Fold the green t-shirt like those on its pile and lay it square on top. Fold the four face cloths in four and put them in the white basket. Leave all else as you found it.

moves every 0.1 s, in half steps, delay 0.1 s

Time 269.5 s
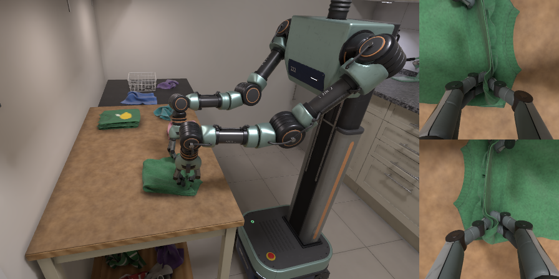C530 R476648467505597476408495461000t500495645i512509648m488512645e547589512 L486650431494597523600505505000t500505645i512492647m488488646e568589430

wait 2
Li500523488
Lt500483490i500516492m500513495
Lt500499497i500503497m500504499
Lt500511500i500494499m500497501
Lt500512501i500492500m500496501
Lt500512501i500491500m500495501
Lt500506501i500494500
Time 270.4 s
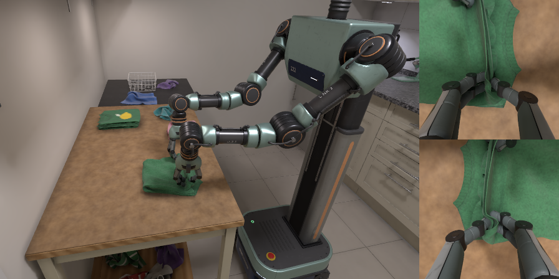C530 R476648467505597476408495461000t500495645i512509648m488512645e547589512 L486650431494597523600505505009t500513645i512488646m488486646e568590430

Lt500501500i500498500m500497501
Li500501500
hold
Li500501500m500498500
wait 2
L500492503
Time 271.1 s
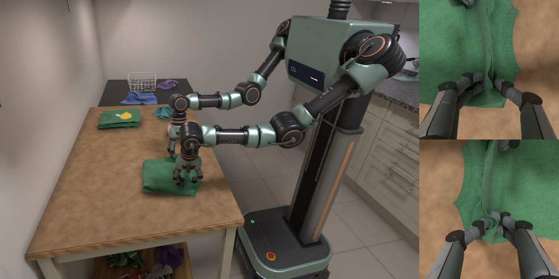C530 R476648467505597476408495461000t500495645i512509648m488512645e547589512 L486650431494597523600505505017t500517645i512484646m488483646e568590430

L499486504
L498484503
L499486502m500501500
hold
L502496501
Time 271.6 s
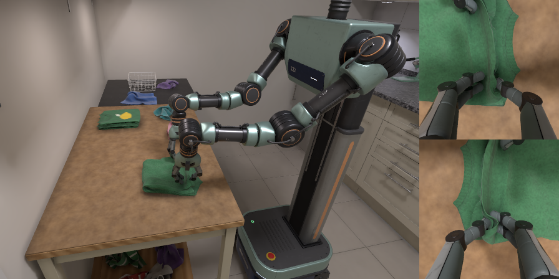C530 R476648467505597476408495461000t500495645i512509648m488512645e547589512 L485647432494597523600505505017t500517645i512484646m488483647e568589430

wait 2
Lt500496500i500504500m500504500
Lt500495500i500505500
Lt500495500m500505500
Lt500495500i500505500m500505500
Lt500495500i500505500m500505500
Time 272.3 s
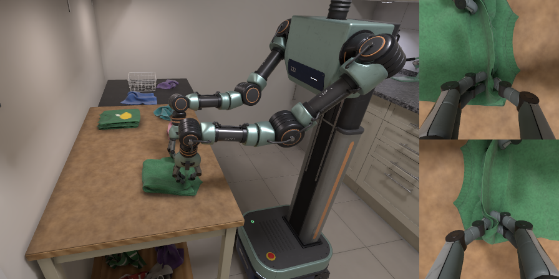C530 R476648467505597476408495461000t500495645i512509648m488512645e547589512 L485647432494597523600505505008t500513645i512488646m488488646e568589430

Lt500495500i500505500m500505500
Lt500495500i500505500m500505500
Lt500495500i500505500m500505500
Lt500494500i500506500m500506500
Lt500493499i500506499m500507499
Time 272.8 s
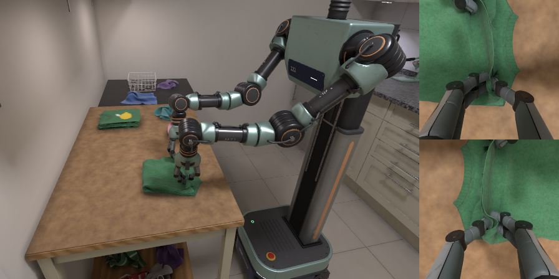C530 R476648467505597476408495461000t500495645i512509648m488512645e547589512 L485647432494597523600505505000t500508646i512493647m488492648e568589430

Lt500497499i500504499m500505499
Lt500486493i500511495m500512495
Lt500476486i500519490m500519490
Lt500469480i500525486m500525486
Lt500470481
hold
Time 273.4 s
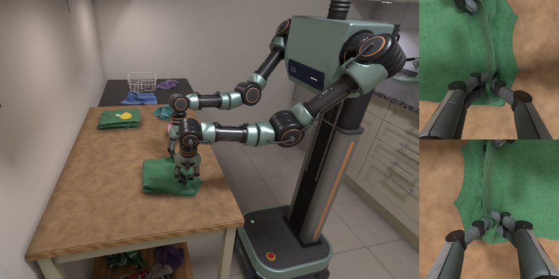C530 R476648467505597476408495461000t500495645i512509648m488512645e547589512 L485647432494597523600505505000t500506646i512495647m488494648e568589430

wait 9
R500492500 L498492499500500503500
R496484499498500499500 L492486497499500504500
R488476499496502499500 L484480495499500509500
R484474498496502499500 L479476495496500512500
R480472497497502500500 L478474493497500510500
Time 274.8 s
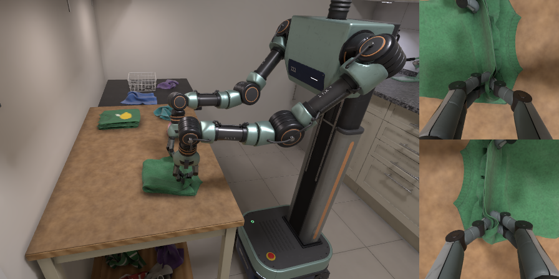C530 R475646467506597474408495462000t500495645i512510648m488512645e545588513 L483645431491597523600508505000t500505646i512496647m488494648e567589430

R481474496499502502500 L478476493498500506500i500522488
R478474493499502504500 L476476492498500503500
R476474495501500506500 L476478495498500503500
R476476495502500504500 L476476495
R475478494502500504500 L476476495499500502500
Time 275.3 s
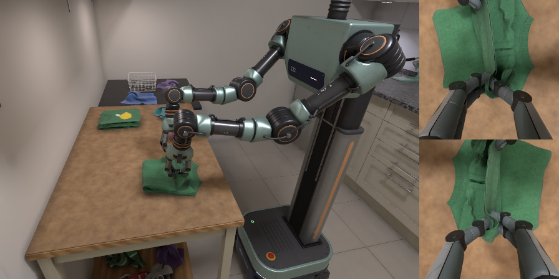C530 R468639465503596473407493463000t500495645i512510648m488512645e540583512 L476639429485597521599514505000t500505646i512497647m488494648e564585429

R475478494501502506500 L475478494
R476478495 L475480494499500502500
R481482496500500503500 L481482496
R487488498 L488486496
R496492499 L494492498
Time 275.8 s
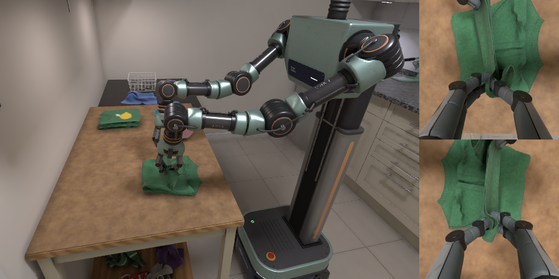C530 R461634463500597474407490464000t500495645i512510648m488512645e534576511 L469634428484597520599515505000t500505646i512496647m488494648e557577427

R500494500
hold
hold
hold
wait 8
B505500500
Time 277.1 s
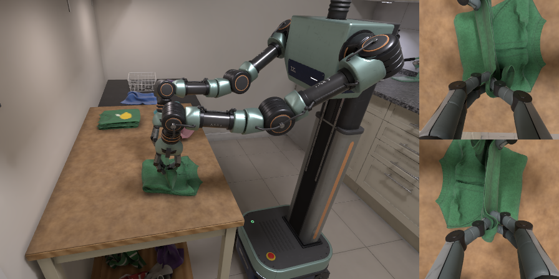C530 R460633463500597475407490463000t500495645i512510648m488512645e533575511 L467633427484597520599515505000t500505646i512496647m488494648e556576426

B515500499
B525499499
L496504499498500499500 B534499499
B542498498
L502498501 B549498498
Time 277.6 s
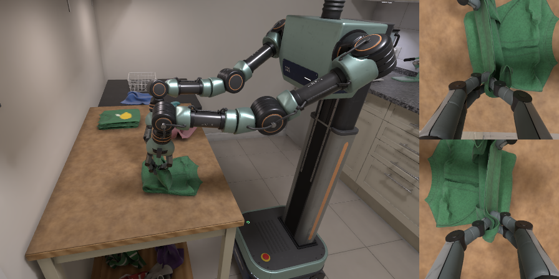C530 R451633461499597475407490464000t500495645i512510648m488512645e523574509 L458633425484597519599515505000t500505646i512496647m488494648e546575424

B552498498
B554499498
B554498497
B553498498
B549498498
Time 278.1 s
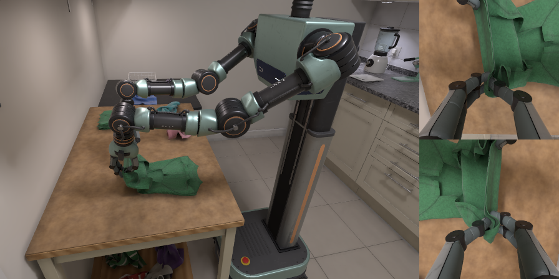C530 R422633456499597475407490464000t500495645i512510648m488512645e496575503 L430633420485597519599515504000t500505646i512496647m488494648e518576419

B543499498
B535499498
B525499499
R509492501500500503500 B516499500
hold
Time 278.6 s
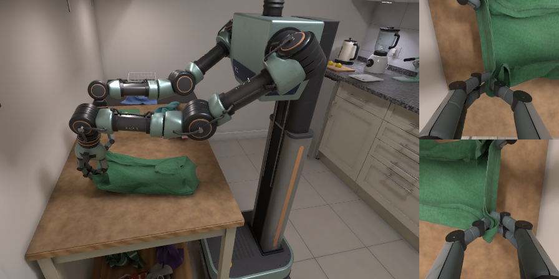C530 R400634453500597475407490465000t500495645i512510648m488512645e475575499 L407634417485597519599515503000t500505646i512496647m488494648e497577415

hold
R503496502
L503496500
hold
hold
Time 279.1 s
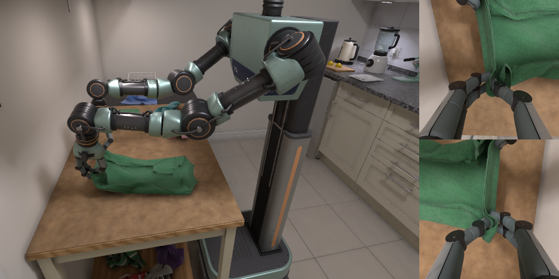C530 R400633453498597475407489465000t500495645i512510648m488512645e474575499 L407633417484597519599515503000t500505646i512496647m488494648e495576414

hold
hold
hold
hold
hold
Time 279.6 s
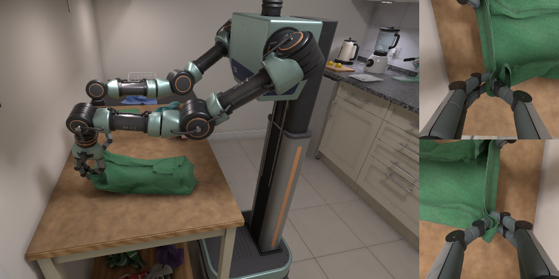C530 R399633453499597475407490465000t500495645i512510648m488512645e474575499 L406633417485597519599515503000t500505646i512496647m488494648e495576414

hold
hold
hold
hold
hold
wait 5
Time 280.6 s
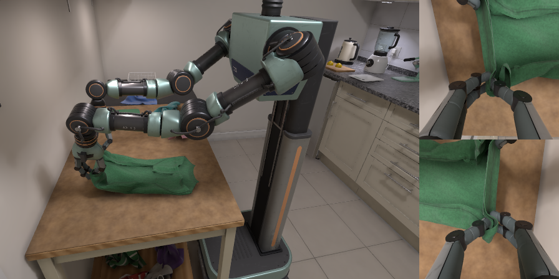C530 R399633452499597475407490465000t500495645i512510648m488512645e474575499 L406633417485597519599515503000t500505646i512496647m488494648e495576414

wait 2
R499502502 L498502499
R493508500499500502500 L494508498499500502500
R488514499499502504500 L488516496499500504500
R484520498 L485522497
R484524498499502504500 L484524495499498504500
